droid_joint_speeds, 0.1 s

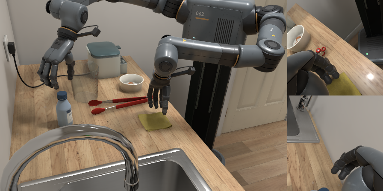R joints 91 74 -96 63 -78 48 -167, 713 -367 182, 0 0 -100, 100 -9 0, 56, tips 16 10 124, 27 83 124, 6 83 124, -16 82 121. L joints 75 21 -64 79 96 -89 -75, 527 -74 60, 22 16 -96, 78 56 27, 55, tips 17 -10 124, 27 -82 125, 6 -83 125, -16 -83 121. Torso joints 693. Camera 1311 179 585, -80 -33 -50, -41 91 5

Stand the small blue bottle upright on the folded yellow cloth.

[-0.08, 0.00, -0.01, 0.01, -0.01, -0.09, 0.00, 0.42, 0.000, 0.000, 0.000, 0.000, 0.000, 0.000, 0.000, 0.000, 0.000, 0.000, 0.000, 0.000, 0.00, 0.00, 0.00, 0.00, 0.00, 0.00, 0.00, 0.42, 0.000, 0.000, 0.000, 0.000, 0.000, 0.000, 0.000, 0.000, 0.000, 0.000, 0.000, 0.000, -0.001]
